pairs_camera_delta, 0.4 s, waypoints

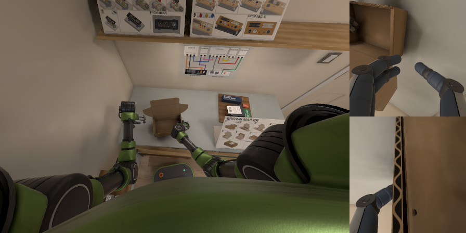R 57 57 1030, -12 -17 98, -98 17 -9, 4, tips 0 -11 143, 12 11 145, -12 10 145. L -256 40 890, 35 30 89, -91 34 24, 23, tips 0 21 146, 12 -19 146, -12 -20 147. Base. Camera 965, 0 -47 -89

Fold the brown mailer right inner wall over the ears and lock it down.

R: position x=+66 y=+4 z=-2 rotation rx=+0.0 ry=-0.6 rz=-1.1 grip=-4 thumb thumb_x=+0 thumb_y=+9 thumb_z=-4 index index_x=+0 index_y=-9 index_z=-3 middle middle_x=+0 middle_y=-9 middle_z=-4 | L: position x=+0 y=+0 z=+0 grip=+1 thumb thumb_x=+0 thumb_y=+0 thumb_z=+0 index index_x=+0 index_y=+0 index_z=+0 middle middle_x=+0 middle_y=+0 middle_z=+0 | base forward=+0 left=+0 turn_left=+0.0
